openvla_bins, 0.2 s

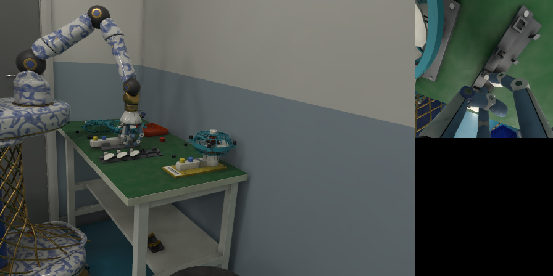R -347 21 1465, -9 96 27, 58 27 -77, 29, tips 0 28 102, 17 10 147, -17 9 146. Base. Camera 509, 9 -96 -27

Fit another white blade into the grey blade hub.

128 139 131 128 128 128 51 128 128 128 128 128 128 128 128 128 128 128 128
